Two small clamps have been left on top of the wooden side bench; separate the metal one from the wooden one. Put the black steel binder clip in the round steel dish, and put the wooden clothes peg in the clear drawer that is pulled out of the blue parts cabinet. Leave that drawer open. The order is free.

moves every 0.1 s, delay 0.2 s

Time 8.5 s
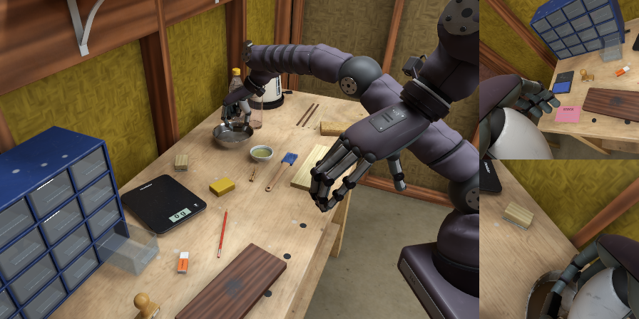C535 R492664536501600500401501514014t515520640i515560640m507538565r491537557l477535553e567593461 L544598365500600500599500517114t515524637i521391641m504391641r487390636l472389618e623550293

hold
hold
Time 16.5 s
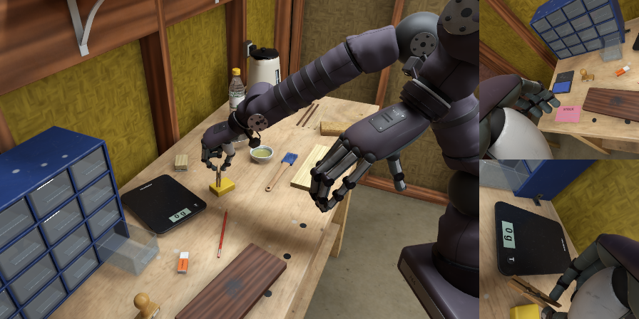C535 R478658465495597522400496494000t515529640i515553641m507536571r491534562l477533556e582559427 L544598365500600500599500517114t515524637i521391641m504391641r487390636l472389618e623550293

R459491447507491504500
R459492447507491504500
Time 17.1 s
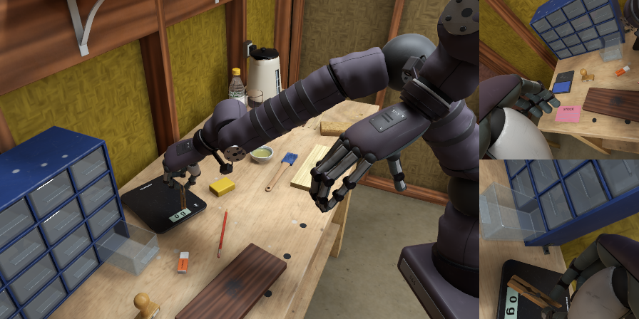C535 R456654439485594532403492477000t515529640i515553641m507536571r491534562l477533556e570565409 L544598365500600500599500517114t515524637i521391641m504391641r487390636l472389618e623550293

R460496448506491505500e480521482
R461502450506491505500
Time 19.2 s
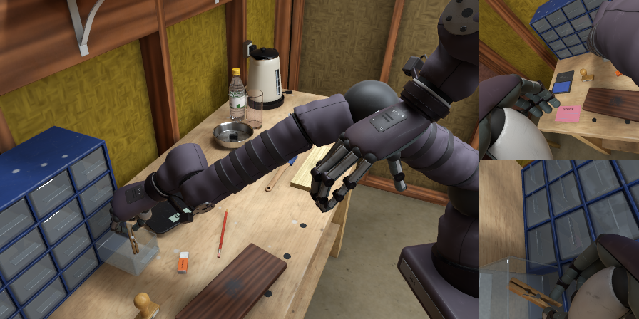C535 R430664411470589533411487457000t514529640i515553641m507536571r491534562l477533556e555581400 L544598364500600500599500517114t515524637i521391641m504391641r487390636l472389618e623550293

R500512497
R500507498t501504499i501496499
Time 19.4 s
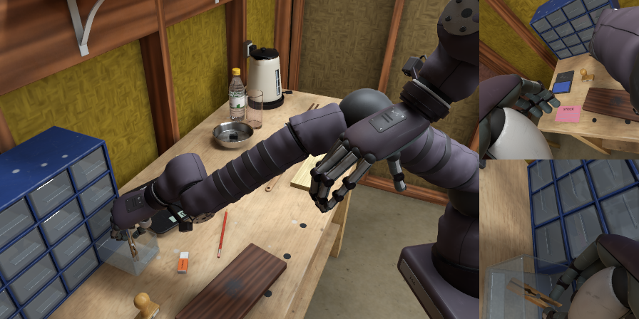C535 R430669410470589533411487457000t514529640i515553641m507536571r491534562l477533556e553584398 L544598364500600500599500517114t515524637i521391641m504391641r487390636l472389618e623550293

R500504499t500501500i500499500
Rt500499500i500501500
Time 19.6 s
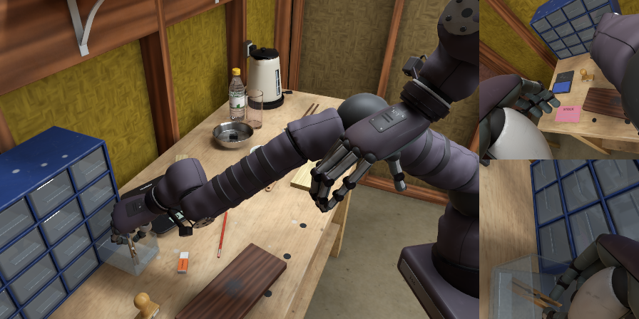C535 R429671410470589533411487457000t514529640i515553641m507536571r491534562l477533556e552585397 L544598365500600500599500517114t515524637i521391641m504391641r487390636l472389618e623550293

Rt500497500i500503500
Rt500495500i500505500
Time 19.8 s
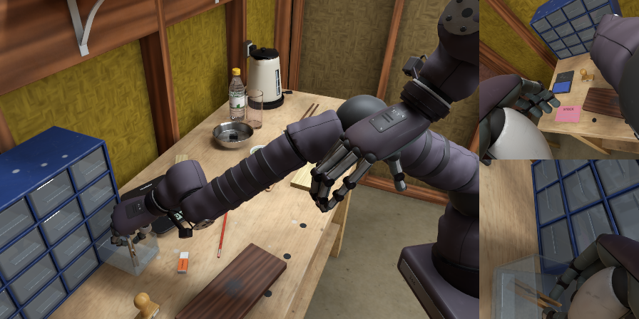C535 R429672410470589533411487457001t514529640i515554641m507536571r491534562l477533556e552586396 L544598365500600500599500517114t515524637i521391641m504391641r487390636l472389618e623550293

Ri500504500
Rt500498500m500500503r500499503l500499503
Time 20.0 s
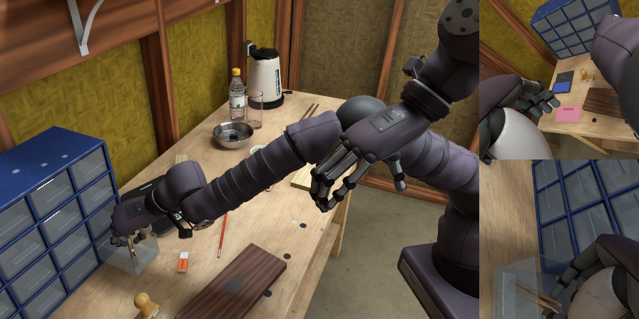C535 R429672410470589533411487457004t514527640i515556641m507536571r491534562l477533556e552586396 L544598365500600500599500517114t515524637i521391641m504391641r487390636l472389618e623550293

R501499499t501500500m500499506r500499505l501499505
Rm500499506r500499506l501499505
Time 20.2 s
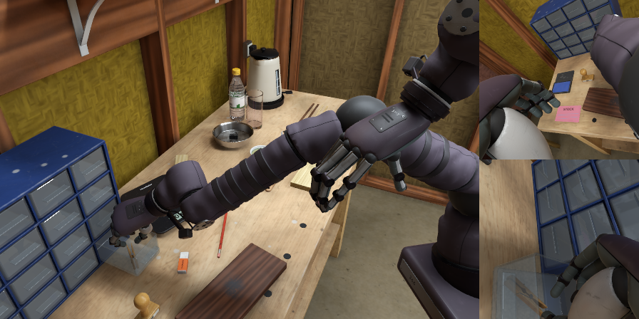C535 R429672410470589533411487457008t514524640i515559641m507536571r491534562l477533556e552586396 L544598365500600500599500517114t515524637i521391641m504391641r487390636l472389618e623550293

Rm500499504r500499505l500499504
R501497500m500500503
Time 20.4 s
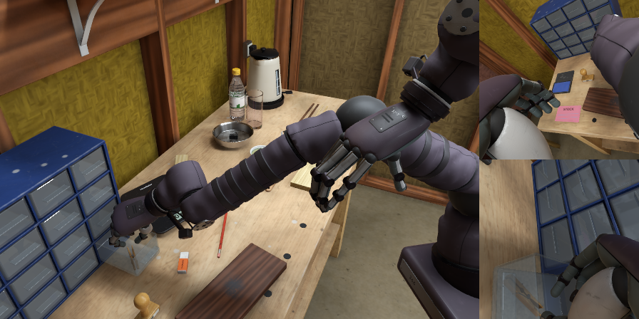C535 R429672410470589533411487457008t514524640i515559641m507535575r491533566l478532559e552586396 L544598365500600500599500517114t515524637i521391641m504391641r487390636l472389618e623550293

R502491501
R503482503
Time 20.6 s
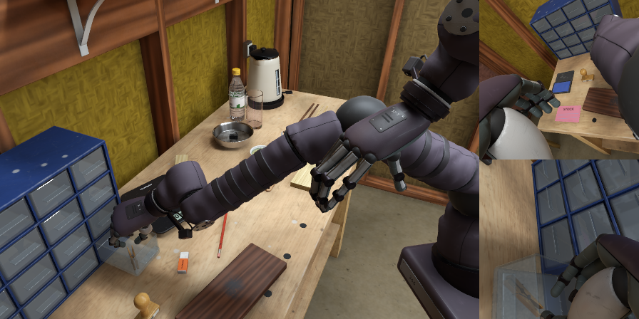C535 R429672410470589533411487457007t515525640i515559641m507535577r491532569l478532562e552586396 L544598364500600500599500517114t515524637i521391641m504391641r487390636l472389618e623550293

R505472505m499500501
R508464506t500496500i500505500
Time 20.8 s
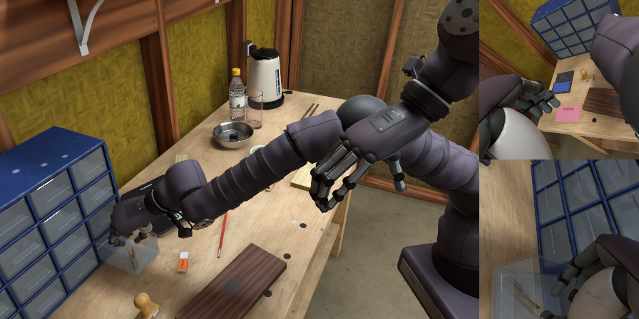C535 R429671410470589533411486457007t515525640i515559641m507535579r491532570l477532562e552586396 L544598364500600500599500517114t515524637i521391641m504391641r487390636l472389618e623550293

R512459506t500484500i500516500
R517458505t500480500i500519500
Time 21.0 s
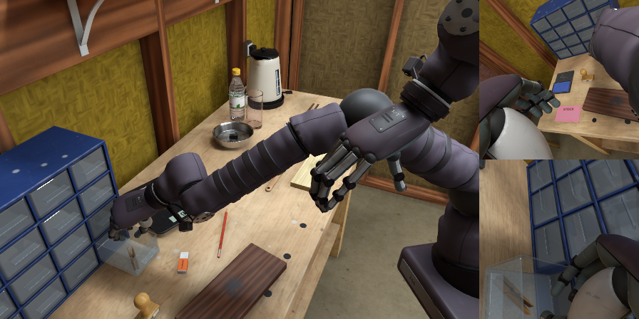C535 R430666411470589534411486457008t515525640i515559641m507535579r491532570l477532562e553583398 L544598365500600500599500517114t515524637i521391641m504391641r487390636l472389618e623550293

R526457503i500514499
R535459502
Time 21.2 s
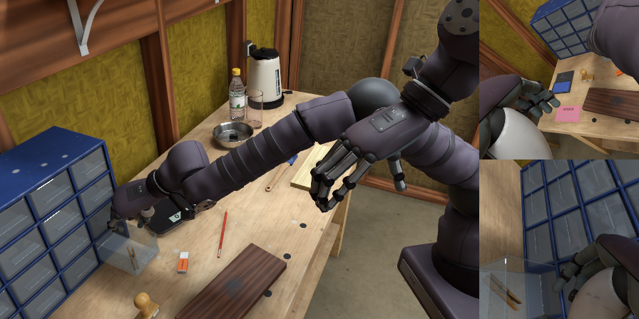C535 R432659412470589534411486457022t515515640i515570641m506535580r491532570l477532562e556579401 L544598365500600500599500517114t515524637i521391641m504391641r487390636l472389618e623550293

R541461501
R542465500
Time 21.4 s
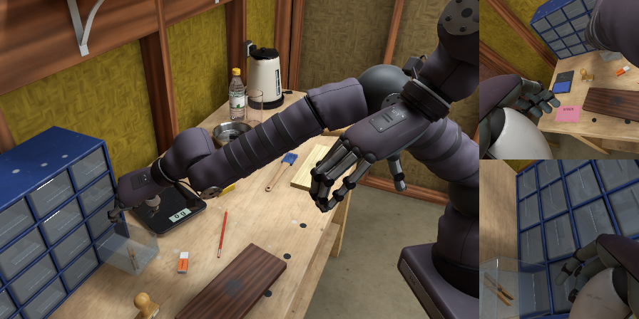C535 R436652412470589533411486456036t515505640i515578641m506535580r491532570l477532562e560574402 L544598365500600500599500517114t515524637i521391641m504391641r487390636l472389618e623550293

R535473500
R526480500
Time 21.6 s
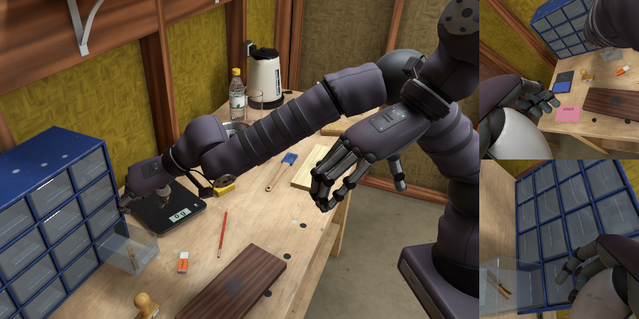C535 R443646413470589533411486456038t515504640i515579640m506535580r491532570l477532562e567568403 L544598365500600500599500517114t515524637i521391641m504391641r487390636l472389618e623550293

R515489500
R508495500500500499500
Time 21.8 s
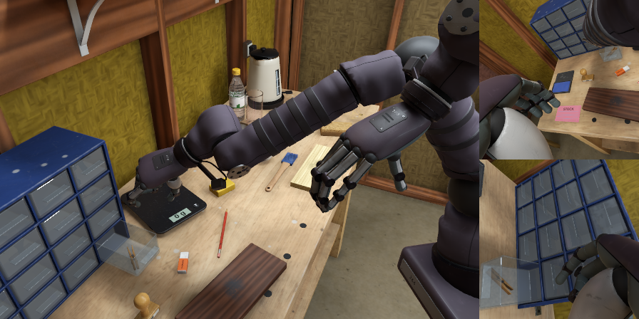C535 R449641413469589533411486456038t515504640i515579640m506535580r491532570l477532562e573563403 L544598365500600500599500517114t515524637i521391641m504391641r487390636l472389618e623550293

hold
hold
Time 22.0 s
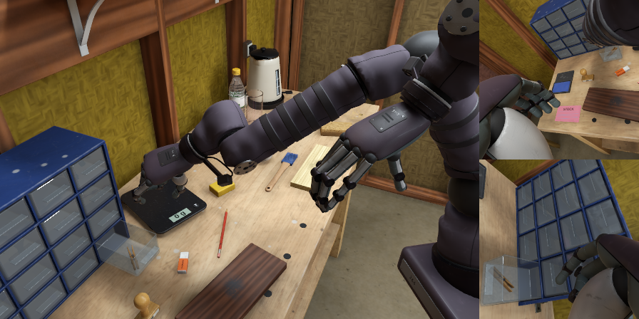C535 R451640413470589533411486456038t515504640i515579640m506535580r491532570l477532562e576561403 L544598365500600500599500517114t515524637i521391641m504391641r487390636l472389618e623550293

hold
hold
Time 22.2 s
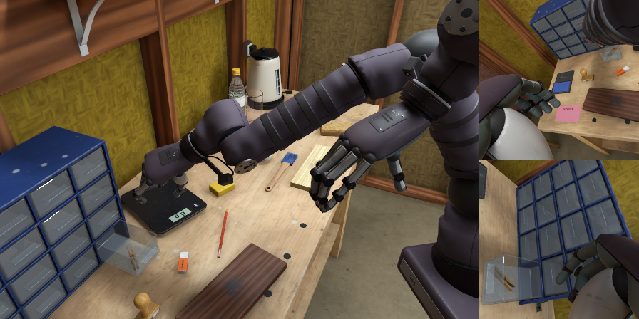C535 R451640413470589533411487456038t515504640i515579640m506535580r491532570l477532562e577560404 L544598365500600500599500517114t515524637i521391641m504391641r487390636l472389618e623550293

hold
hold
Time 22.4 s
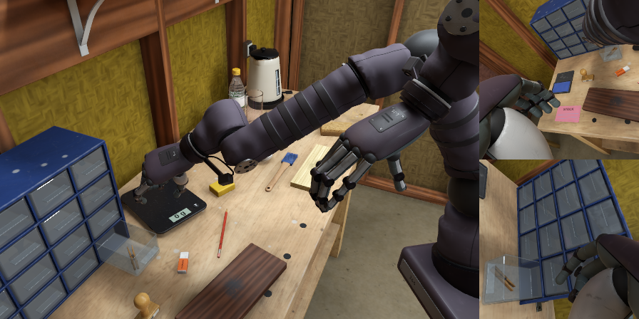C535 R451640413470590533411487456038t515504640i515579640m506535580r491532570l477532562e577560404 L544598365500600500599500517114t515524637i521391641m504391641r487390636l472389618e623550293

hold
hold
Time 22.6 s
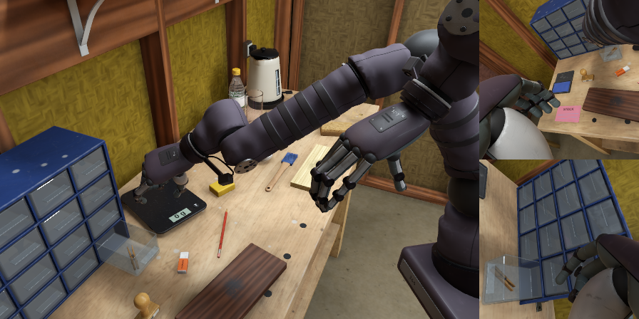C535 R451640413470590533411487456038t515504640i515579640m506535580r491532570l477532562e577560404 L544598365500600500599500517114t515524637i521391641m504391641r487390636l472389618e623550293

hold
hold
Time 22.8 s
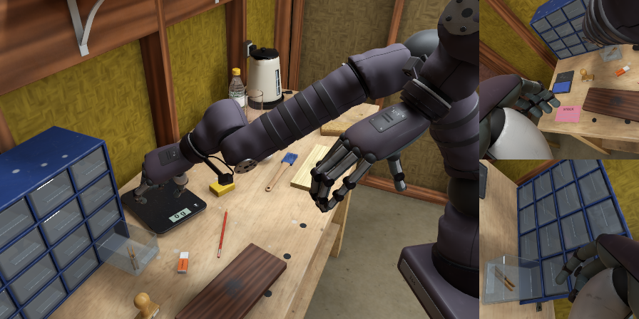C535 R451640413470590533411487456038t515504640i515579640m506535580r491532570l477532562e577560404 L544598365500600500599500517114t515524637i521391641m504391641r487390636l472389618e623550293

hold
hold
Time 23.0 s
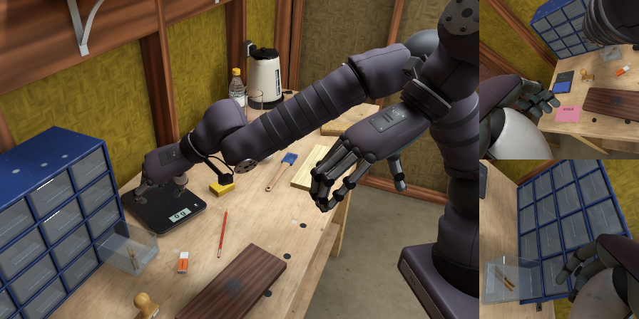C535 R451640413470590533411487456038t515504640i515579640m506535580r491532570l477532562e577560404 L544598365500600500599500517114t515524637i521391641m504391641r487390636l472389618e623550293

done
